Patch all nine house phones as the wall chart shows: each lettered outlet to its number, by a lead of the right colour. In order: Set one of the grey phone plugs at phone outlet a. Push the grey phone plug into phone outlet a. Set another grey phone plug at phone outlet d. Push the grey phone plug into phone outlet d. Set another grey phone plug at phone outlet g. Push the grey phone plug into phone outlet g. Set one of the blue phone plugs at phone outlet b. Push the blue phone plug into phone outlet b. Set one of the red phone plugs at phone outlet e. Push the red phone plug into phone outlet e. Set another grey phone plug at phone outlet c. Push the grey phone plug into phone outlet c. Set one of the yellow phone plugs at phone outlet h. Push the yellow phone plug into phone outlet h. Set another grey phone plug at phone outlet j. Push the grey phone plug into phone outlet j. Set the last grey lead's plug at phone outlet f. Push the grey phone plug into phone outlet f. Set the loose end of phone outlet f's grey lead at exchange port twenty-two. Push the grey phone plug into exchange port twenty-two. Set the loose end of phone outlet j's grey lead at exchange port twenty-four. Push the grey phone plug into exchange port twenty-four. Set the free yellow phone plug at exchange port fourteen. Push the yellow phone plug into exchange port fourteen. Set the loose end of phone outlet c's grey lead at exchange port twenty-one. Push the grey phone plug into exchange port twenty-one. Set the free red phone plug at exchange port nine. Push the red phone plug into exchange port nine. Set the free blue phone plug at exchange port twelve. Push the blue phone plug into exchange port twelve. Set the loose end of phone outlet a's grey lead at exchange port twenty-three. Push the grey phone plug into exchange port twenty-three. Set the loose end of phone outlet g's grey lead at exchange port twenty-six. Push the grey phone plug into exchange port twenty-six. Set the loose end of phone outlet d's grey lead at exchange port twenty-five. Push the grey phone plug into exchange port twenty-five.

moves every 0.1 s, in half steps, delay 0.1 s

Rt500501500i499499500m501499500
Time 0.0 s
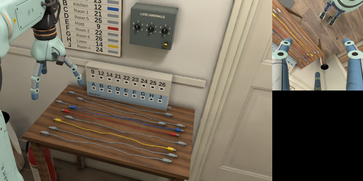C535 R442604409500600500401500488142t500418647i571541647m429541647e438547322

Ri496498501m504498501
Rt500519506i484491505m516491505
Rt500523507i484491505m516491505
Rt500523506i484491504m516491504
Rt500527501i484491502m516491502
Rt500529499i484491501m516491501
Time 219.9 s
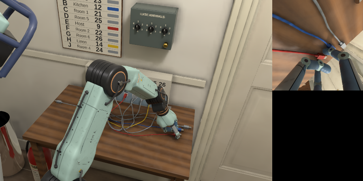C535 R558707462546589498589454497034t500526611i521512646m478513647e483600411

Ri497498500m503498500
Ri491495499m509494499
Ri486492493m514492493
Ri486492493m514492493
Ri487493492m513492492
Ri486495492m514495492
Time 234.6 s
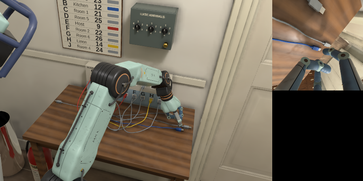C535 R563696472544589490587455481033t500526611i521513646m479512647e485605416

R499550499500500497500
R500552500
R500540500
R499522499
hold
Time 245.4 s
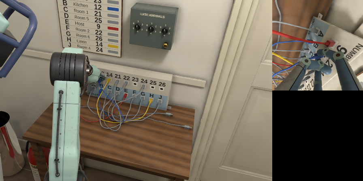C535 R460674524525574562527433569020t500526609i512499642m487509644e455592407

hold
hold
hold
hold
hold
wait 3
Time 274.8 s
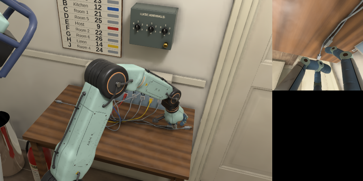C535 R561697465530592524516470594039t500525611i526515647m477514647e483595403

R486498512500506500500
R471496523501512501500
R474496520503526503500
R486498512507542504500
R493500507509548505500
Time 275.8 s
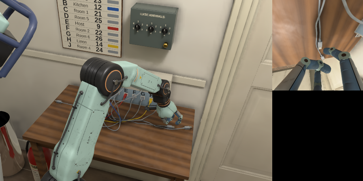C535 R555696470537592515565463567036t500525611i523513647m477514647e480596406

R493500507510550501500
R495500509510550498500
R495500509510550498500
R496502507510550498500
R496502507508548497500
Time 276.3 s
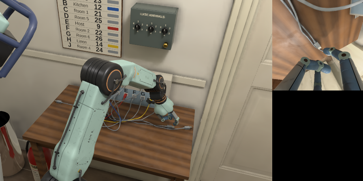C535 R553696472542591505587458526036t500525611i523513647m477514647e479597409

R495500509507548495500
R489498515505542494500
R485498516504530496500
R489498512503516497500
hold
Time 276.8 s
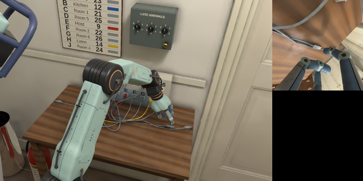C535 R551696474545589493588454488036t500525611i523513647m477514647e480601414

hold
hold
R503526500
R504550501501500501500
R504554501
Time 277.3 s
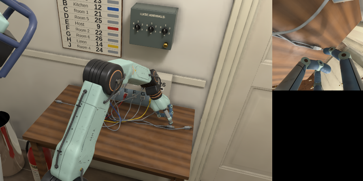C535 R551698475546589492588454486036t500525611i523513647m477514647e480602416

R503542500
R500524500
R500508500
hold
hold
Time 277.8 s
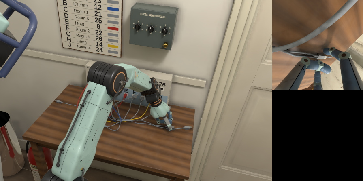C535 R552707475545589493588454486036t500525611i523513647m477514647e482605419

Ri492496500m508495500
Ri488494497m511493497
Ri486492493m514492493
Ri486492493m514492493
Ri487493492m513493492
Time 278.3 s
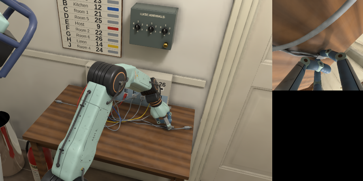C535 R552707475545589493588454486021t500525611i513507644m486507644e482605418

Ri486495492m514495492
Rm514496492
Ri486498493
Rm514498493
hold
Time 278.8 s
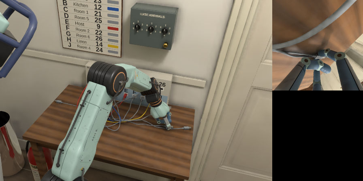C535 R552707475545589493588454486019t500525611i513503642m487504643e482605418

hold
hold
R496476502500494500500
R490446502500488500500
R484422499500478500500
R483412498500468500500
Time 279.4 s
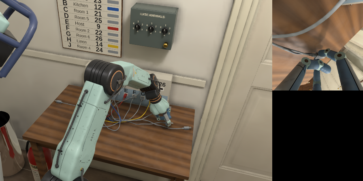C535 R550699475546589496588454492019t500525611i513503642m487504643e480602416

R482402500500460500500
R480398501500454500500
R472408507500452500500
R460420515501450499500
R448444525500450497500
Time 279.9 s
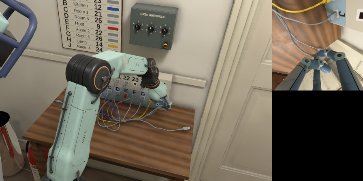C535 R543674477544589515584454527019t500525611i513503642m487504642e471591401

R438464533500450500500
R433480539500450500500
R430490542500450500500
R429496546501450501500
R426498549501450501500
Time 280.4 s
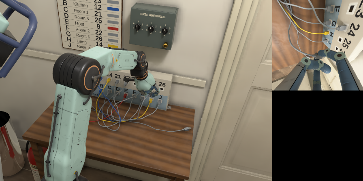C535 R525666487534588533562453563019t500525611i513503642m487504642e465586393

R425498553503452500500
R427502558503454500500
R442516561501460501500
R465530560501470501500
R484536553501482501500
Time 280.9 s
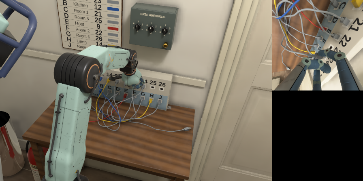C535 R507668503518587545531452582018t500525611i513503642m487504642e464588397

R498534538
R504522520
hold
hold
R500500500
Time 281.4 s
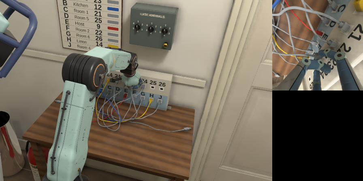C535 R507674510515587546527451583019t500525611i513503642m487504642e467592404

hold
hold
R502500507497502497500
R504500514496504496500
R502500515
R502500515
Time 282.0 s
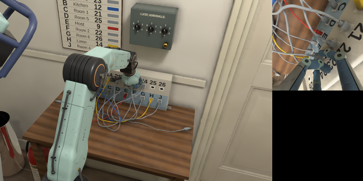C535 R507674512517588545528452583019t500525611i513503642m487504642e467593406

R502500515
R502500515
R503500508
R501500501
hold
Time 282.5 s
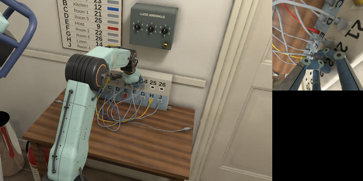C535 R508674514517588544528453584018t500525611i512501641m487502642e468594408

hold
Rt500500499i504503499m496503499
Rt500500497i506504499m494504499
Ri506505499m494505499
R500500500t500500497i506504498m494504498
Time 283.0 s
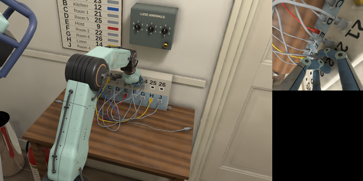C535 R508674514517588544528452583022t500525610i515503640m484504641e468594408

Rt500500499i507506502m494505502
Ri502505504m499503504
Rt500500501i497502503m504501503
Rt500500501i494501502m504501502
Rt500500502i492501502m501501503
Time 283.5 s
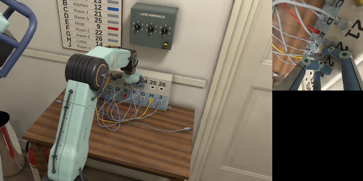C535 R508674514517588544528452583031t500526608i521509643m479510643e468594408

Rt500500502i497501502
Rt500500502i501502503
Rt500500502i507504504
R500502497500498500500i511504504
R499502477497490503500i513505503
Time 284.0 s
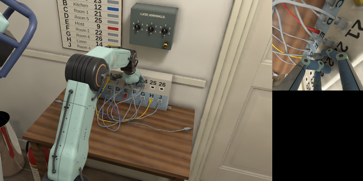C535 R508674514517588544528452583029t500526611i517510646m480511646e468594408

R498502460496484504500i509503500
R498502469496488504500i499500498
Ri494498498m500501500
Ri493498499
R500500500500500500500i495498499
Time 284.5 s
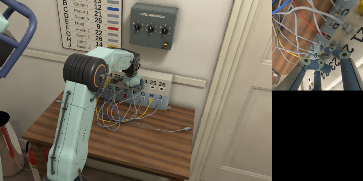C535 R507674508511589544522455587035t500526611i525513647m480511646e468592405

hold
Ri492496500m507496501
Ri493496501
Ri493496501
Ri492496499m507496499
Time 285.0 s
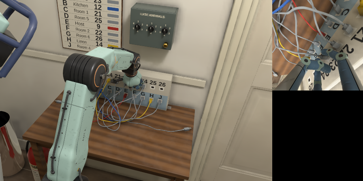C535 R507674508511589544522455587026t500526611i516509647m484509647e468592405

hold
Ri492495498m507496499
Ri490495497m509496498
Ri489496497m510496497
Ri490499496m511497496
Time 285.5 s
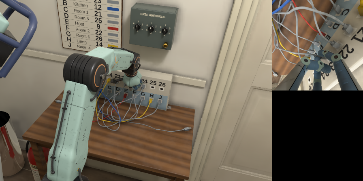C535 R507674508511589544522455587015t500526611i509503647m490505648e468592405

Ri490501495m512498494
Rt500500499i492504496m512500494
hold
hold
R497498506
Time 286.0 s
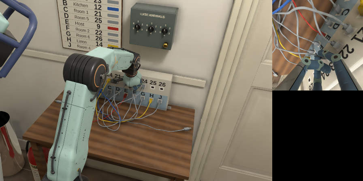C535 R507674508511589544522455587014t500526611i509504647m491505647e468592405

R495496509
R496498513
R501498514
R504500517t500500497i499503500m501504500
R504500517i498507501m501508500
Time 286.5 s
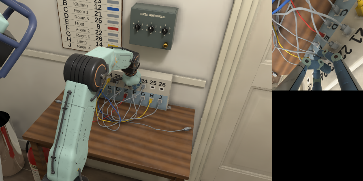C535 R506674510511589543522455587013t500526611i509502646m491502646e468593406

R501498514i497511502m501513501
R499496513i498513502m500514502
R505498512i499514503m499515503
R510502509t500500501i499514502m501514503
R508504510
